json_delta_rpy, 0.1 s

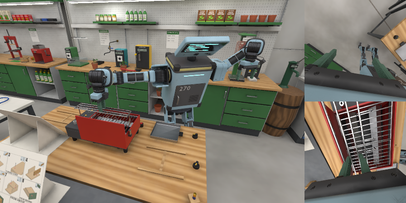R 309 -697 1137, -1 -1 -100, -87 50 0, 25. L 299 314 1258, 0 0 -100, 0 -100 0, 110. Base. Camera 1176 -600 1615, -86 22 -46, 24 97 0

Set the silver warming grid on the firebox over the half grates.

{"right": {"grip": 0.00}, "base": {"forward": 4.2, "left": 3.7, "turn_left": 0.1}}
